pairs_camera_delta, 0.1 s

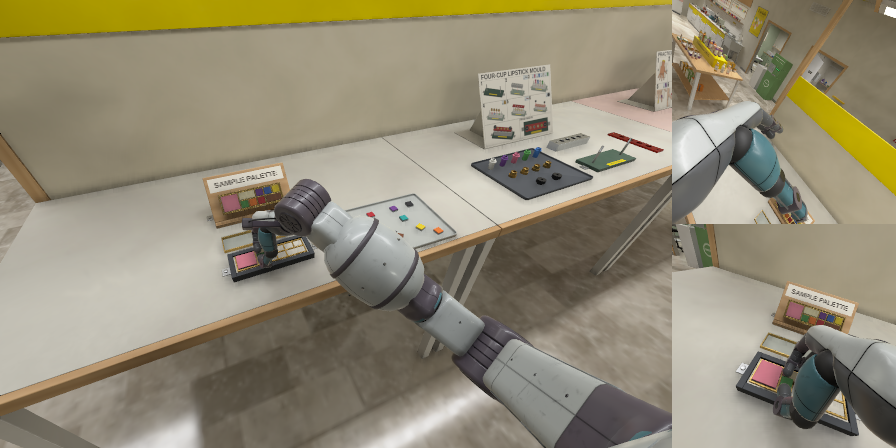R -188 81 731, -28 81 52, -40 -59 70, 6, tips 24 38 134, 27 73 136, 9 55 79. L -281 -224 240, 15 -24 96, 99 10 -12, 119, tips 21 14 152, 30 -130 154, 6 -130 154. Head -23 40. Camera 564, 0 -76 -65

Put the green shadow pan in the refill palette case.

R: position x=+1 y=+3 z=+2 rotation rx=+0.0 ry=-0.7 rz=-0.5 grip=-6 thumb thumb_x=+1 thumb_y=+6 thumb_z=-2 index index_x=+1 index_y=-5 index_z=-2 middle middle_x=+0 middle_y=+0 middle_z=+0 | L: position x=+0 y=+0 z=+0 thumb thumb_x=+0 thumb_y=+0 thumb_z=+0 index index_x=+0 index_y=+0 index_z=+0 middle middle_x=+0 middle_y=+0 middle_z=+0
